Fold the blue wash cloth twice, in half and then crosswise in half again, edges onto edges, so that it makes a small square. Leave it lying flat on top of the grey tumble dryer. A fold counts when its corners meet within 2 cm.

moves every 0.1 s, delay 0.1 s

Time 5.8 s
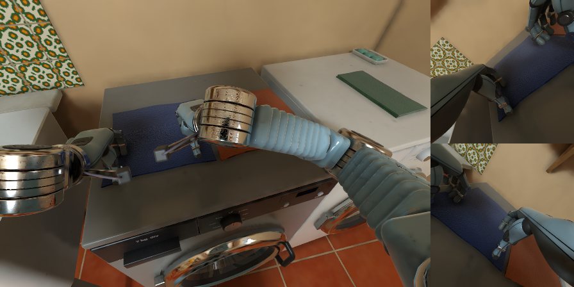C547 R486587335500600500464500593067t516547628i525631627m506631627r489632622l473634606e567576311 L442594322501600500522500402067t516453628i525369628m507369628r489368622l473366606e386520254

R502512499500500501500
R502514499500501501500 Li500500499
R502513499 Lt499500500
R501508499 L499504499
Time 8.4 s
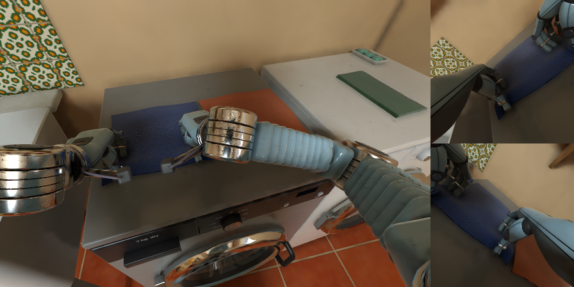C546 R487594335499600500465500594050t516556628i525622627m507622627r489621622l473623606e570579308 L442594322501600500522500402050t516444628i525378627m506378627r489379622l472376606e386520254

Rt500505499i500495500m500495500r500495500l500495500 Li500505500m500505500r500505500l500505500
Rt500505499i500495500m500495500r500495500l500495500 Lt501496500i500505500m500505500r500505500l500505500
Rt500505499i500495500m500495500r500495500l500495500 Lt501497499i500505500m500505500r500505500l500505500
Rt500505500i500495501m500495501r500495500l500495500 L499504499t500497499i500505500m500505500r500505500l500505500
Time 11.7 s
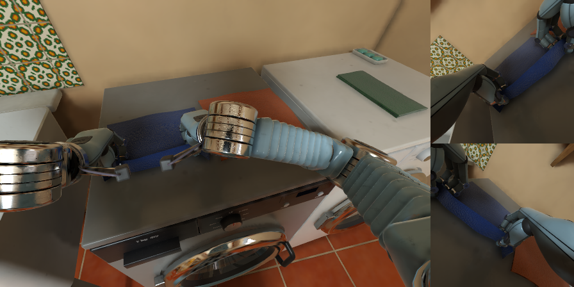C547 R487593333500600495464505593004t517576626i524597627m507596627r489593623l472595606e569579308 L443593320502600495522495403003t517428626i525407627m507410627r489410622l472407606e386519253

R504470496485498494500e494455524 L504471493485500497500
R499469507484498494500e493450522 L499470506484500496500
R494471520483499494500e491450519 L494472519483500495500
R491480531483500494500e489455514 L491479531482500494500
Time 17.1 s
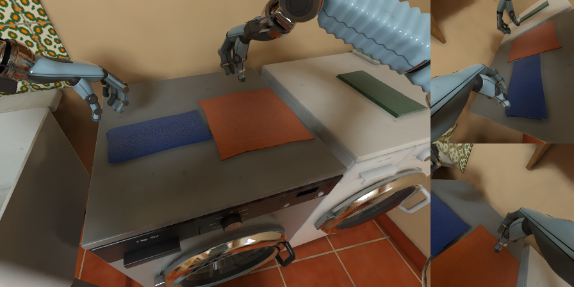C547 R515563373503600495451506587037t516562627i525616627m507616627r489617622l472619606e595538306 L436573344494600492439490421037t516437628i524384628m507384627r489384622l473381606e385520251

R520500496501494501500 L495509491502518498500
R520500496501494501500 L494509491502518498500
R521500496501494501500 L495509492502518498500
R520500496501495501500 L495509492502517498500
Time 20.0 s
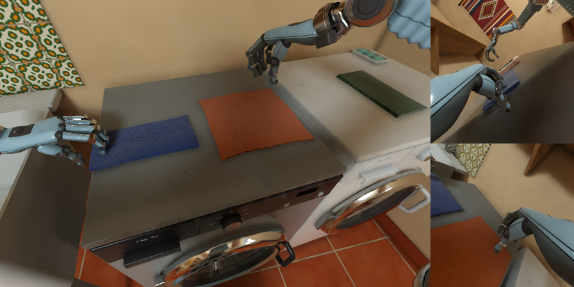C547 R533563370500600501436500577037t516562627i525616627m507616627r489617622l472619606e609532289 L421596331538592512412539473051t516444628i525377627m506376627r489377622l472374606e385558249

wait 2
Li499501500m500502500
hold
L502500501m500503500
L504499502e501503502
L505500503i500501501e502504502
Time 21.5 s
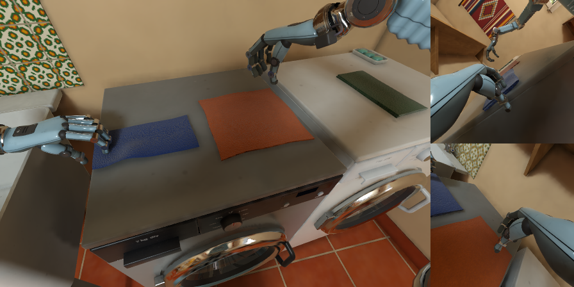C547 R533563370500600501436500577037t516562627i525616627m507616627r489617622l472619606e609532289 L421597332538592513412540473052t516444628i525376627m507375627r489377622l472374606e386563250

hold
R499500500 Lm500503500
Li499503500m499504500
L499505500
Li499504500m499505501
L496504499i500504500
L494504498m500505501
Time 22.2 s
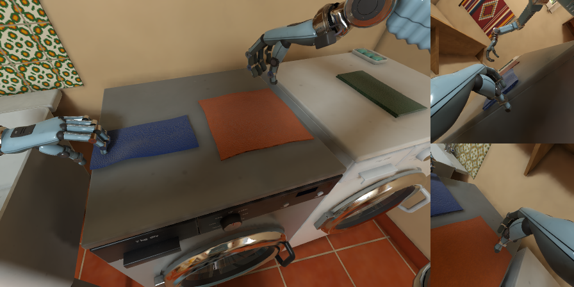C546 R533563370500600501436500577037t516562627i525616627m507616627r489617622l472619606e609533290 L421597332538592512412540473052t516444628i525376627m506375627r489377622l472374606e386563250

L492505498i500504500
L493505498
L495504498m500505500
L497503499
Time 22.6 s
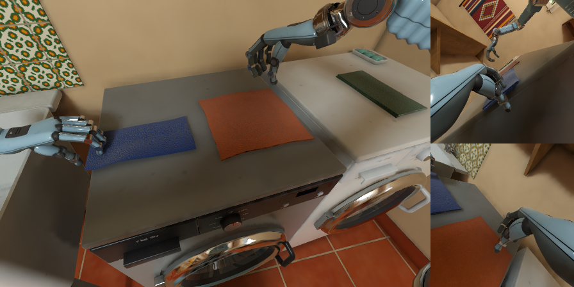C547 R533563370500600501436500577037t516562627i525616627m507616627r489617622l472619606e609532290 L418597331538592513412540473051t516444628i525377627m506376627r489377622l472374606e386562250

L499498499
L500492500
L502492501
L506496502i500499500
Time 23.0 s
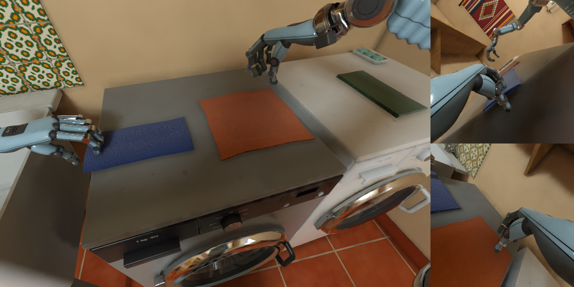C547 R533563370500600500436500577037t516562627i525616627m507616627r489617622l472619606e609532289 L418595331537592512412539473048t516444628i525380627m506380627r489377622l472374606e386561249

L507502502i500498500m500498500
L505506502m500497500
L503508501i500498500m500497500
L501509500
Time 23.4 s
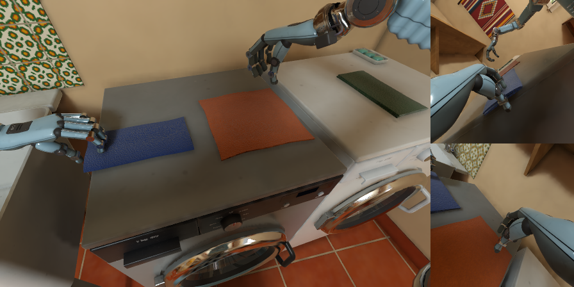C547 R533563370500600500436500577037t516562627i525616627m507616627r489617622l472619606e609532289 L420595332537592512412539473049t516444628i525378627m506379627r489377622l472374606e386562250

L500507499m500498500
R499500500
hold
hold
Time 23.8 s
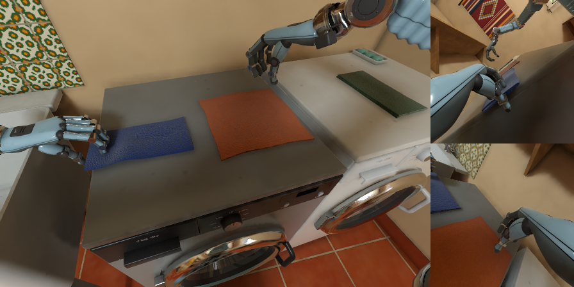C547 R533563370500600501436500577037t516562627i525616627m507616627r489617622l472619606e609532289 L420597332538592512412540473051t516444628i525376627m506377626r489377622l472374606e387563250

Li500501501
Lt500495500i500505501m500505501r500505500l500505500
hold
L501503500i500505500m500505501r500505500l500505500
R500500500 L500503499t500496499i500505500m500505500r500505500l500505500
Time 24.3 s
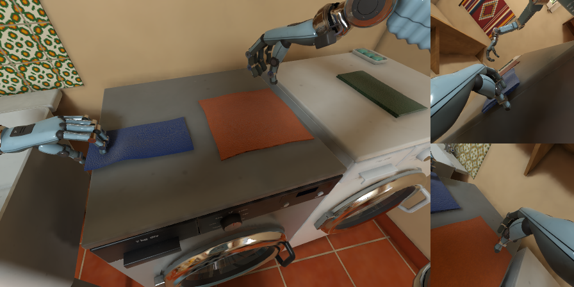C547 R533563370500600501436500577037t516562627i525616627m507616627r489617622l472619606e609532290 L421597332538592512412540473045t516440628i525378627m506379627r489381622l472379606e387563250

L499503499i500505500m500505500r500505500l500505500
Lt500496499i500505500m500500501r500505500l500505500
L499502499t500495499i500505500r500505500l500505500
L498502499t500495499i500500501r500505500l500505500
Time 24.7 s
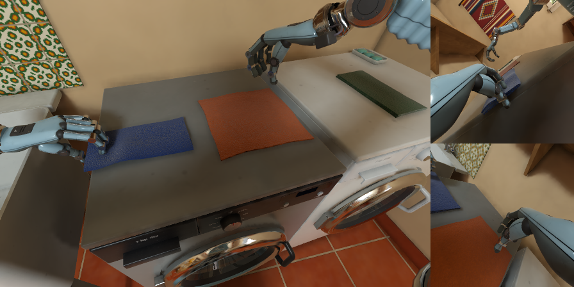C547 R533563370500600501436500577037t516562627i525616627m507616627r489617622l472619606e609532289 L421596332538592512412540473038t516436627i525381627m506381627r489387623l472385606e386563250

Lt500495501i500499500m500499500r500505500l500505500
L499502499t500496500r500505500l500505500
L500502500t500496500r500505500l500505500
L501502500t500496499r500505500l500505500
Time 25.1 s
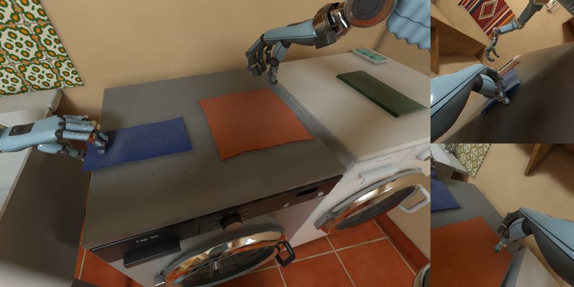C547 R533563370500600500436500577037t516562627i525616627m507616627r489617622l472619606e609532289 L421596332537592512412539473033t516429627i525380627m506380627r489390623l472391606e386563250

Lr500500499l500505500
Ll500505500
Ll500505500
Ll500505500
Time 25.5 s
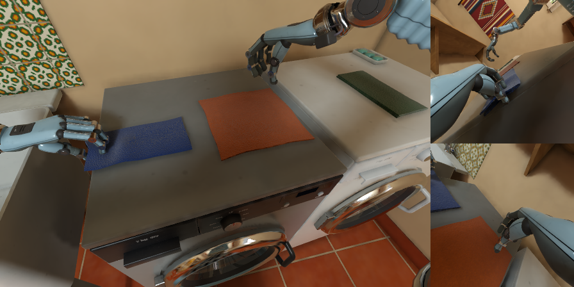C547 R533563370500600501436500577037t516562627i525616627m507616627r489617622l472619606e609532289 L421596332537592512412539473030t517426626i525380627m506380627r489390622l472398606e386563250

L501502500t500501502r500495500l500493501
R500500500 Lt500502500i500502500m500501500l500482500
Lt500500499i500504500m500502500
Lt500497499i500505500r500499500
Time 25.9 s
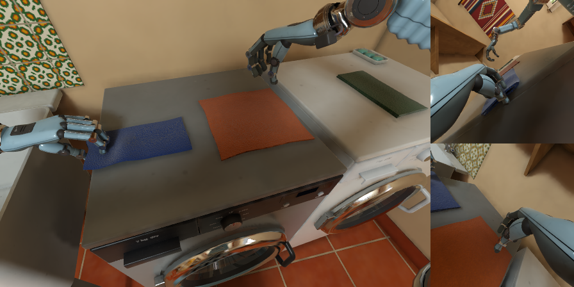C547 R533563370500600501436500577037t516562627i525616627m507616627r489617622l472619606e609532289 L421596332537592512412539473031t516428627i525380627m506380626r489385622l472385606e387563250

Lm500502501r500501500
hold
Ll500501500
R500500500 L500500500m500502500
L500500500498500505500
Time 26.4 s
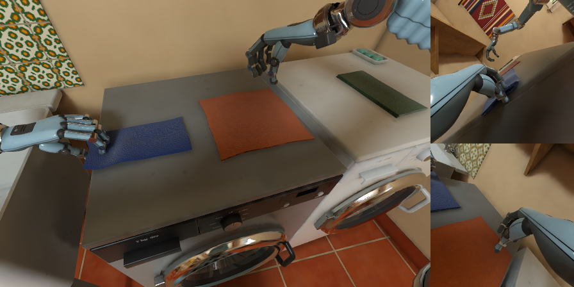C547 R533563370500600501436500577037t516562627i525616627m507616627r489617622l472619606e609532289 L421596332537592512412539473026t517424626i525382627m506381627r489386622l472382606e387563250

L500500500497500510500i500503500r500501500
L501499500496500514500t500498500
L501499500495500516500
L501499500494500517500t500499500
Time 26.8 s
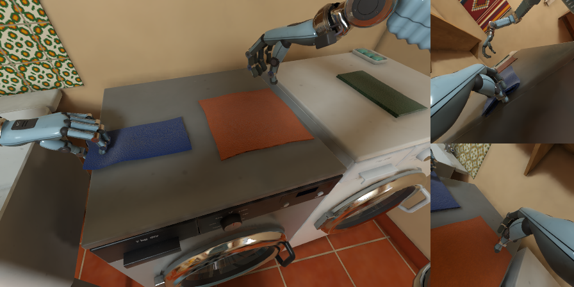C547 R533563370500600501436500577037t516562627i525616627m507616627r489617622l472619606e609532289 L421595332526596509408528472025t517424626i525382627m506382627r489387622l472383606e385558250

L502498500494500518500
L502499500495500517500
L501499500496500516500t500500499i500503500
L500500500497500510500
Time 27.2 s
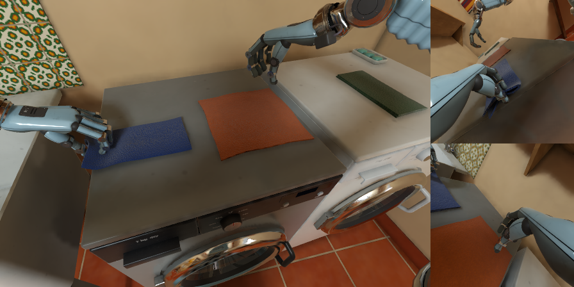C547 R533563370500600500436500577037t516562627i525616627m507616627r489617622l472619606e609532290 L421593332502600501404503471024t517423627i525383627m506382626r489387622l472383606e384550251

L499502500498500504500t500499499m500501501
Lt500499499l500501500
Lt500499499r500501500
L499503499500500501500t500499499
